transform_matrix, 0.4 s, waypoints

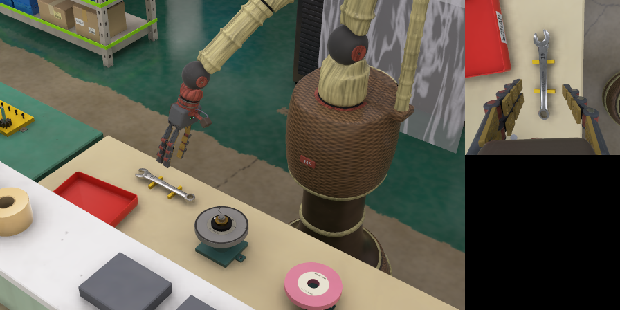R 600 -226 121, 29 -12 -95, -95 -10 -28, 69. Camera 1714 1014 1431, -59 -52 -62, -67 74 0
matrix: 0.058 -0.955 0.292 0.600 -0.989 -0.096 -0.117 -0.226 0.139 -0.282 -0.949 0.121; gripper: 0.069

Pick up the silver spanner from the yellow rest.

matrix: 0.071 -0.997 0.022 0.627 -0.997 -0.071 -0.012 -0.232 0.013 -0.021 -1.000 0.049; gripper: 0.044
